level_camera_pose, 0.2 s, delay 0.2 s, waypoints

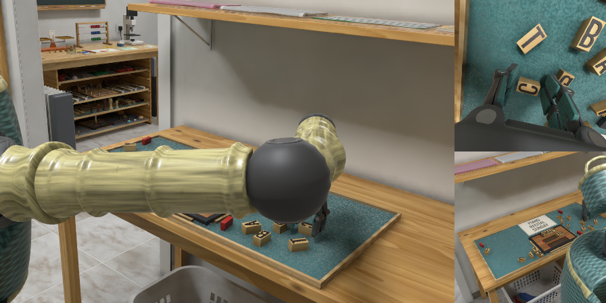R 214 556 1063, -1 100 -1, -80 0 60, 52. Camera 601, 1 34 94, 100 -4 0
R554639516499600499420500560052

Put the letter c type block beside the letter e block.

R553639516499600499420500560052
